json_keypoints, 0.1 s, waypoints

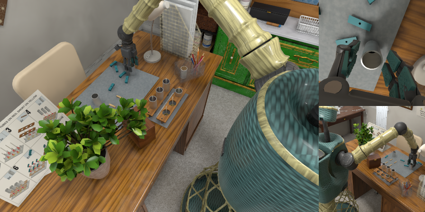R 789 -509 83, -1 0 -100, -21 -98 0, 58. Base. Camera 296 335 942, 21 -56 -80, -95 -32 -3
{"arm": {"points": [790.1, -508.7, 202.8, 797.7, -470.2, 82.8, 781.2, -546.8, 82.8]}, "base": [0.0, 0.0, 0.000]}

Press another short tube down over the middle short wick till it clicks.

{"arm": {"points": [789.2, -508.1, 203.5, 797.5, -469.8, 83.6, 781.3, -546.4, 83.5]}, "base": [-0.1, 0.0, 0.000]}
